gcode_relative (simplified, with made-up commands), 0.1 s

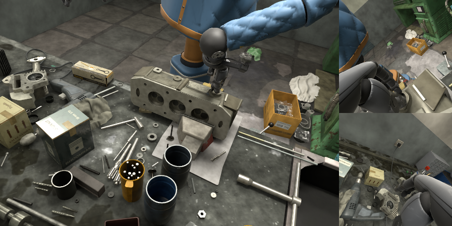R 524 79 367, 0 0 -100, 100 0 0, 96, tips 17 -13 122, 29 106 124, 6 107 125, -18 107 121. L 221 423 180, 0 -1 -100, 83 56 0, 3, tips 25 -38 122, 25 -61 125, 6 -54 123, -14 -43 56. Camera 712 892 647, -42 -61 -68, -87 49 9

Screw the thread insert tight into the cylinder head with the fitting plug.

T2 G91 G1 X0.1 Y-0.6 Z-0.1 A0.0 B0.1 C-11.4 S0.0
